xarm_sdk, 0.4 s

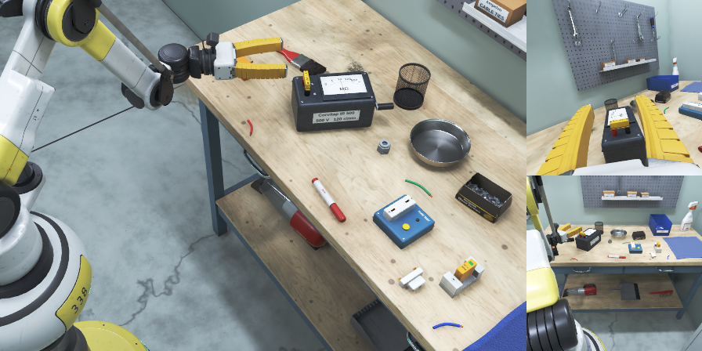R 496 589 214, 96 27 0, 27 -96 0, 78. Camera 656 -546 1166, -11 62 -77, 98 18 0
arm.set_servo_cartesian([496.5, 588.9, 214.1, 137.9, -89.9, 57.8])
arm.set_gripper_position(594)

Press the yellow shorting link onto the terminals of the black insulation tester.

finish()
